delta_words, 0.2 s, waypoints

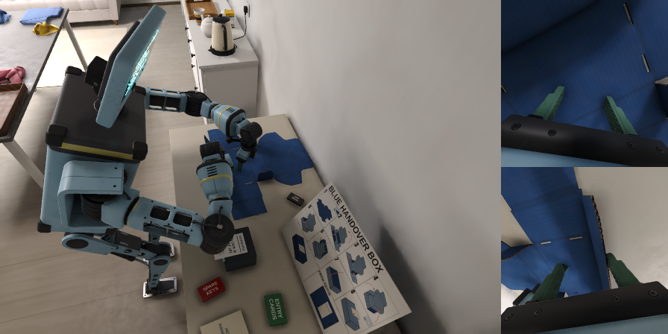R -91 919 764, 14 95 28, -94 22 -26, 74. L -10 981 890, -16 98 7, 40 0 92, 70. Base. Camera 997, 2 75 66, 100 -3 0

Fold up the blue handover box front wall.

R right 20 down 6 away 4 tipaway 2 tipleft 1 close 28 L left 1 down 10 tipaway 0 open 1 B500500500
